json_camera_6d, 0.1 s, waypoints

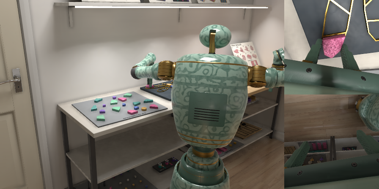R 838 -42 1632, -1 94 33, -70 23 -68, 110. L 60 -79 2048, -1 95 32, 27 31 -91, 44. Base. Camera 638, 0 -95 -32
{"right": {"position": [0.838, -0.042, 1.632], "rotation": [0.714, 0.233, -0.661, -0.700, 0.230, -0.676], "gripper": 0.110}, "left": {"position": [0.060, -0.079, 2.048], "rotation": [0.963, -0.081, 0.257, 0.269, 0.311, -0.912], "gripper": 0.044}, "base": [0.000, 0.000, 0.000]}

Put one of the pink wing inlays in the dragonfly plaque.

{"right": {"position": [0.838, -0.042, 1.632], "rotation": [0.722, 0.239, -0.650, -0.692, 0.226, -0.685], "gripper": 0.110}, "left": {"position": [0.060, -0.075, 2.049], "rotation": [0.962, -0.087, 0.259, 0.274, 0.314, -0.909], "gripper": 0.040}, "base": [0.000, 0.000, -0.001]}
